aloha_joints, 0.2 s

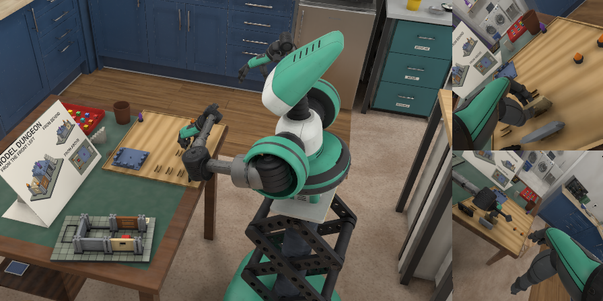R joints 15 55 43 139 82 -113 18, 336 -341 316, 1 0 -100, 98 20 1, 96, tips 15 -12 123, 21 106 124, 4 106 125, -13 107 122, -28 104 102. L joints 78 -2 -87 75 32 -88 89, 530 -127 58, 0 1 -100, -98 -18 0, 5, tips 15 -38 123, 24 -58 125, 6 -58 125, -10 -41 60, -21 -40 54. Torso joints 219. Base. Camera -204 1206 1255, 30 -72 -62, -91 -42 4
[1.362, -0.039, -1.520, 1.317, 0.554, -1.536, 1.554, 0.05, 0.015, -0.038, 0.123, 0.024, -0.058, 0.125, 0.006, -0.058, 0.125, -0.010, -0.041, 0.060, -0.021, -0.040, 0.054, 0.265, 0.961, 0.757, 2.432, 1.424, -1.980, 0.315, 1.00, 0.015, -0.012, 0.123, 0.021, 0.106, 0.124, 0.004, 0.106, 0.125, -0.013, 0.107, 0.122, -0.028, 0.104, 0.102, 0.219, 0.000, 0.000, 0.000]

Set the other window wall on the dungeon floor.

[1.368, -0.032, -1.512, 1.333, 0.558, -1.548, 1.552, 0.00, 0.017, -0.051, 0.118, 0.022, -0.051, 0.123, 0.006, -0.053, 0.122, -0.010, -0.041, 0.058, -0.021, -0.040, 0.054, 0.265, 0.961, 0.757, 2.432, 1.424, -1.980, 0.315, 1.00, 0.015, -0.012, 0.123, 0.021, 0.106, 0.124, 0.004, 0.106, 0.125, -0.013, 0.107, 0.122, -0.028, 0.104, 0.102, 0.219, 0.000, 0.000, 0.000]
